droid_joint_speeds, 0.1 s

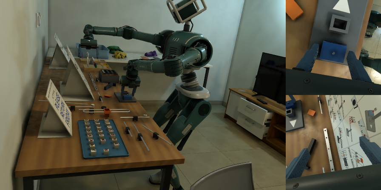R joints 97 39 -99 51 135 -82 -80, 601 -242 210, 1 62 -79, 100 -2 -1, 103. L joints 79 43 -97 113 83 -60 -20, 396 77 48, 1 -35 -94, -100 0 -1, 59. Torso joints 353. Base. Camera 797 1496 509, -32 -90 -30, -95 30 11

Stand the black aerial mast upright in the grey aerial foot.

[0.21, 0.40, -0.25, 0.94, -0.33, 0.60, 1.06, 0.39, 0.33, -0.05, 0.18, -0.18, 0.30, -0.64, -0.13, 0.47, 0.008, 0.000, 0.000, 0.00]
